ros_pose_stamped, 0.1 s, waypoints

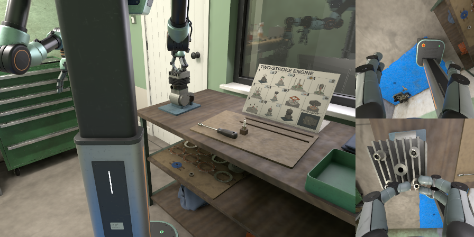R 599 -222 239, 0 0 -100, -74 -68 0, 14, tips 0 -16 129, 12 15 131, -12 15 131. L 277 253 239, 0 0 -100, 0 -100 0, 126, tips 0 75 145, 12 -74 147, -12 -74 147. Base. Camera -784 -250 540, 92 3 -40, 2 -100 -2
right_pose: {position: {x: 0.5989, y: -0.2215, z: 0.2387}, orientation: {x: -0.916, y: 0.401, z: -0.002, w: 0.002}}
right_gripper: {position: 0.0137}
right_thumb: {thumb_x: 0.0000, thumb_y: -0.0161, thumb_z: 0.1293}
right_index: {index_x: 0.0115, index_y: 0.0147, index_z: 0.1306}
right_middle: {middle_x: -0.0115, middle_y: 0.0148, middle_z: 0.1306}
left_pose: {position: {x: 0.2772, y: 0.2534, z: 0.2386}, orientation: {x: 1.000, y: -0.001, z: -0.001, w: 0.002}}
left_gripper: {position: 0.1261}
left_thumb: {thumb_x: 0.0000, thumb_y: 0.0751, thumb_z: 0.1455}
left_index: {index_x: 0.0115, index_y: -0.0741, index_z: 0.1465}
left_middle: {middle_x: -0.0115, middle_y: -0.0741, middle_z: 0.1465}
base: {forward: 0.0000, left: 0.0000, turn_left: 0.000}

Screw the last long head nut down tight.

right_pose: {position: {x: 0.5971, y: -0.2204, z: 0.2386}, orientation: {x: -0.999, y: 0.044, z: -0.002, w: 0.003}}
right_gripper: {position: 0.0142}
right_thumb: {thumb_x: 0.0000, thumb_y: -0.0155, thumb_z: 0.1295}
right_index: {index_x: 0.0115, index_y: 0.0144, index_z: 0.1303}
right_middle: {middle_x: -0.0115, middle_y: 0.0147, middle_z: 0.1306}
left_pose: {position: {x: 0.2764, y: 0.2529, z: 0.2382}, orientation: {x: 1.000, y: 0.001, z: 0.004, w: 0.004}}
base: {forward: 0.0003, left: 0.0001, turn_left: 0.000}
